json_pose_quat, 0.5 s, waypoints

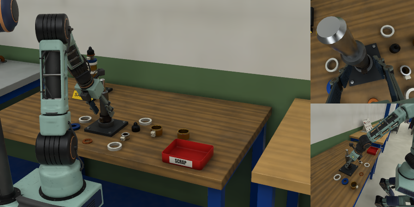R 533 162 87, 51 -1 -86, -2 -100 0, 67. Base. Camera -905 -821 818, 82 42 -38, 44 -90 -4
{"arm": {"position": [0.533, 0.162, 0.087], "rotation": [0.004, 0.965, -0.010, 0.262], "gripper": 0.067}, "base": [0.000, 0.000, 0.000]}

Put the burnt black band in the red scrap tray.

{"arm": {"position": [0.543, 0.162, 0.073], "rotation": [0.005, 0.965, -0.010, 0.264]}}
